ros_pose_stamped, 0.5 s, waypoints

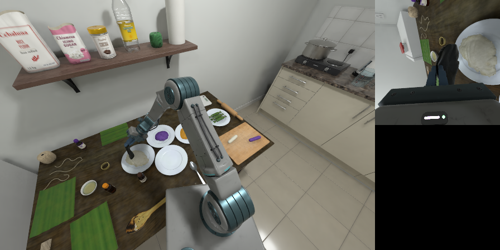R 449 446 198, -28 76 -59, 22 -55 -81, 5. Base. Camera 1 141 839, 65 -8 -75, -13 -99 0
pose: {position: {x: 0.4493, y: 0.4464, z: 0.1978}, orientation: {x: -0.876, y: -0.165, z: 0.078, w: 0.447}}
gripper: {position: 0.0053}
base: {forward: 0.0000, left: 0.0000, turn_left: 0.000}

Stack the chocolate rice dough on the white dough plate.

pose: {position: {x: 0.4334, y: 0.4860, z: 0.1575}, orientation: {x: -0.876, y: -0.165, z: 0.078, w: 0.447}}
gripper: {position: 0.0067}
base: {forward: 0.0001, left: 0.0000, turn_left: 0.000}
